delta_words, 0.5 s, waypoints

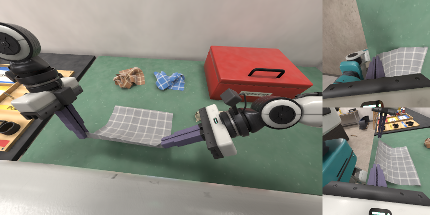R 16 337 113, -83 55 -7, 12 29 95, 2. L -254 347 145, 10 94 -32, 11 30 95, 2. Base. Head 6 54. Camera 1268, 0 81 58, 100 0 0

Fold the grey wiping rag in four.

R left 2 up 3 near 17 tipnear 6 tipleft 1 close 2 L left 3 up 3 near 17 tipnear 6 tipleft 1 close 2 B500500500
